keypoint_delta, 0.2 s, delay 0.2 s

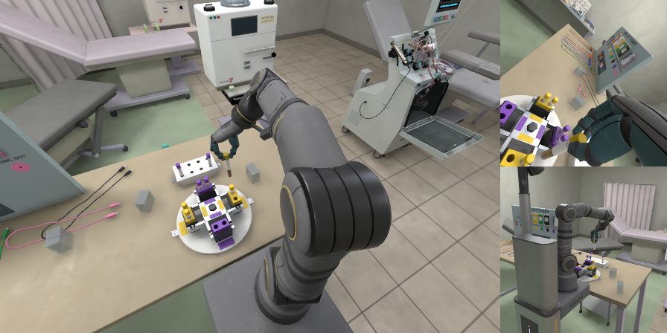R -67 404 391, 0 100 1, -99 0 -11, 9, tips 13 28 104, 18 49 105, 3 50 105. Base. Camera 672, 0 75 66, 100 0 0

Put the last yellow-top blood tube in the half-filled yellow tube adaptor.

R517562472492501499509501498t500507498i499495498m500497499 B500500500
